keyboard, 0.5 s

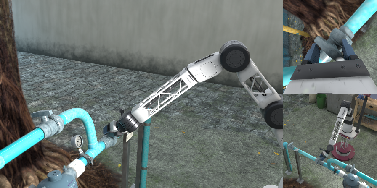R -131 814 1576, -58 62 53, 81 35 47, 65. Camera 1742, 2 34 94, 100 -6 0

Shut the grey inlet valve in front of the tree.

> d2 r4 s8 i2 q6 l1 x8
